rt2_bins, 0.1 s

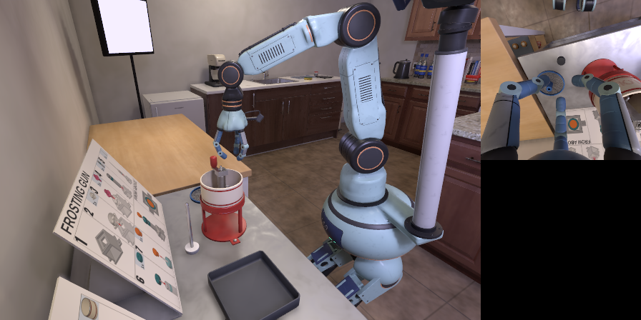R 380 -74 172, 0 -1 -100, 46 89 -1, 41, tips 0 -29 147, 25 14 146, -25 14 147. Base. Camera 492 681 498, -16 -89 -42, -98 18 -2

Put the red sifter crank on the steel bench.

0 130 131 146 128 128 100 181 128 128 128 128 128 128 128 128 128 128 128 128
